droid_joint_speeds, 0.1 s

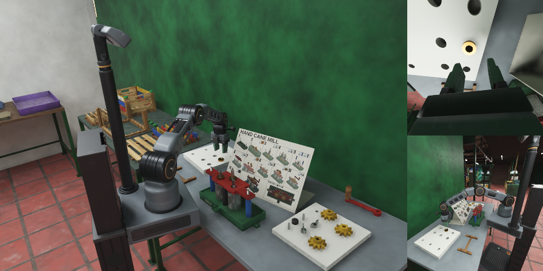R joints -45 63 55 0 62 15, 488 428 111, -1 -1 -100, 51 -86 0, 47. Torso joints 577. Base. Camera -99 -1101 918, 28 87 -40, 94 -33 -7

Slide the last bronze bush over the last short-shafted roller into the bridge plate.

[-0.03, 0.24, -0.27, 0.00, -0.04, -0.01, 0.50, 0.000, 0.000, 0.000, 0.00]
